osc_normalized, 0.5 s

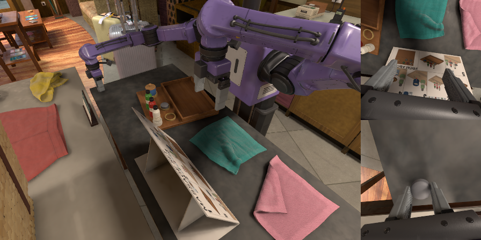R 589 -522 31, 0 0 -100, -12 99 0, 39. L 351 190 323, 0 0 -100, 0 100 0, 94. Base. Camera 652 572 673, -34 -65 -68, -87 49 -2

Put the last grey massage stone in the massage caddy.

[-0.211, 0.393, 0.411, 0.000, 0.000, 0.000, 0.21, 0.000, 0.000, 0.000, 0.000, 0.000, 0.000, -1.00, 0.000, 0.000, 0.000]
